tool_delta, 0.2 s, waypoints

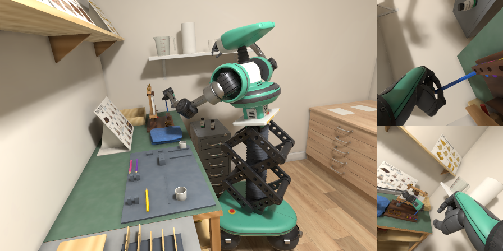R 183 71 1622, -50 87 8, -85 -50 15, 9, tips 15 29 125, 15 64 126, 7 43 74, -10 40 66, -22 39 60. L -219 379 1709, -67 38 64, -69 -1 -72, 0, tips 18 -36 106, 19 -55 108, 6 -44 67, -10 -41 60, -20 -38 54. Base. Camera 1315, -3 34 94, 100 8 0

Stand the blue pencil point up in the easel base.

R500500500500500500500t500500500i500500500m500500500r499500500l500499500 L499481519500492501501t501498499i500503499m500500500r500500500l501500500 B500500500
